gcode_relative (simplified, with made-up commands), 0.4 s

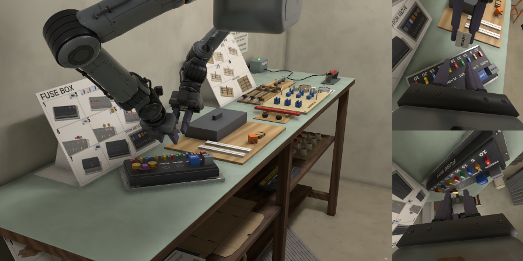R 260 -79 129, 0 71 -70, -100 0 0, 27. L 261 -3 123, 0 -71 -71, -100 0 0, 36. Base. Camera -314 1338 649, 32 -89 -33, -94 -34 1

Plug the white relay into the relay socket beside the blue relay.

T1 G91 G1 X0.0 Y0.0 Z0.0 A0.0 B0.0 C0.0 S22.4
T2 G91 G1 X-0.6 Y-33.7 Z14.7 A-0.4 B-0.4 C0.2 S36.0
